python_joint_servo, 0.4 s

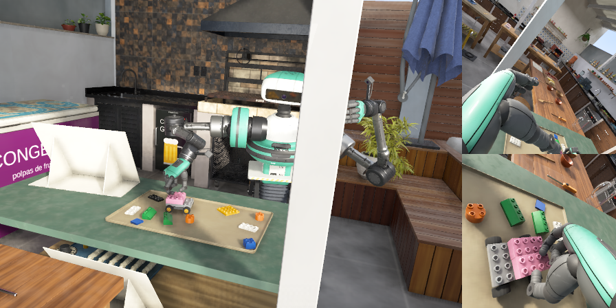R joints -8 87 17 123 52 -80 75, 464 -419 57, -1 0 -100, 76 -65 -1, 15, tips 16 25 107, 17 65 108, 6 45 63, -10 43 56, -22 42 51. L joints 56 45 3 125 85 -68 85, 452 135 431, 9 -98 -16, -99 -8 -8, 96, tips 15 12 123, 21 -106 124, 4 -106 125, -13 -107 122, -28 -104 102. Torso joints 210. Base. Camera 1740 -158 568, -97 -4 -25, -6 100 7
right.servo_j([-0.143, 1.520, 0.291, 2.149, 0.905, -1.401, 1.314])
right.gripper.move(0.015)
right.move_thumb(0.016, 0.025, 0.107)
right.move_index(0.017, 0.065, 0.108)
right.move_middle(0.006, 0.045, 0.063)
right.move_ring(-0.010, 0.043, 0.056)
right.move_little(-0.022, 0.042, 0.051)
left.servo_j([0.979, 0.791, 0.044, 2.184, 1.475, -1.180, 1.483])
left.gripper.move(0.096)
left.move_thumb(0.015, 0.012, 0.123)
left.move_index(0.021, -0.106, 0.124)
left.move_middle(0.004, -0.106, 0.125)
left.move_ring(-0.013, -0.107, 0.122)
left.move_little(-0.028, -0.104, 0.102)
torso.move(0.210)
base.move(0.000, 0.000, 0.000)

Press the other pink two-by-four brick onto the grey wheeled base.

right.servo_j([-0.138, 1.520, 0.295, 2.147, 0.910, -1.407, 1.309])
right.gripper.move(0.001)
right.move_thumb(0.016, 0.029, 0.105)
right.move_index(0.019, 0.057, 0.105)
right.move_ring(-0.010, 0.042, 0.056)
right.move_little(-0.021, 0.042, 0.052)
left.servo_j([0.978, 0.791, 0.044, 2.183, 1.475, -1.179, 1.482])
